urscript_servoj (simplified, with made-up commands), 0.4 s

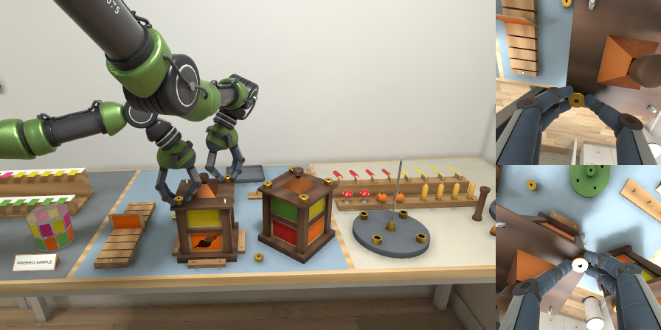R joints -18 36 45 22 -112 37, 583 -20 191, 5 -1 -100, 96 -28 5, 16, tips 0 -17 144, 12 16 146, -12 16 146. L joints -31 -4 102 11 -63 162, 424 -7 191, -4 4 -100, 67 -74 -5, 15, tips 0 16 145, 12 -16 146, -12 -16 146. Torso joints 843. Base. Camera -35 -636 624, 69 59 -42, 64 -77 -4
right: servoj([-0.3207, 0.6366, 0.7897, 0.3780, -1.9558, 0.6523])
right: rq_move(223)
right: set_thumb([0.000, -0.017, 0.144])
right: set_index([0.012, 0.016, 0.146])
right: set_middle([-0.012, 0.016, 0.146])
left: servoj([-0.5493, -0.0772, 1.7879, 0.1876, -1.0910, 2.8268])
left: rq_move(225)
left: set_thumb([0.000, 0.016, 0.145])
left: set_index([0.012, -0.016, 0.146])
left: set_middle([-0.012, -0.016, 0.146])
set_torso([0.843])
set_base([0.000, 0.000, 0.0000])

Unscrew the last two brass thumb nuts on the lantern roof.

right: servoj([-0.3030, 0.5936, 0.8711, 0.4831, -1.9040, 0.8725])
right: rq_move(215)
right: set_thumb([0.000, -0.019, 0.144])
right: set_index([0.012, 0.019, 0.146])
right: set_middle([-0.012, 0.018, 0.146])
left: servoj([-0.5181, -0.0609, 1.7752, 0.3380, -1.1608, 2.5613])
left: rq_move(217)
left: set_thumb([0.000, 0.018, 0.145])
left: set_index([0.012, -0.018, 0.146])
left: set_middle([-0.012, -0.019, 0.146])
